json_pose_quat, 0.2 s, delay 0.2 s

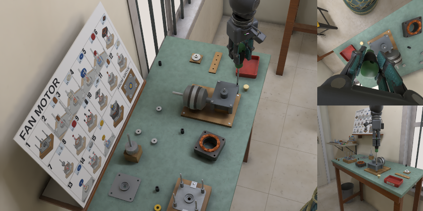R 615 -161 243, -1 -1 -100, 71 70 -1, 31. Camera 446 786 1278, 27 -53 -80, -93 -34 -9
{"arm": {"position": [0.615, -0.161, 0.243], "rotation": [0.000, -0.388, -0.922, 0.007], "gripper": 0.031}}

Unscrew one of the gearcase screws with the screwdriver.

{"arm": {"position": [0.614, -0.162, 0.241], "rotation": [0.001, -0.205, -0.979, 0.004], "gripper": 0.020}}
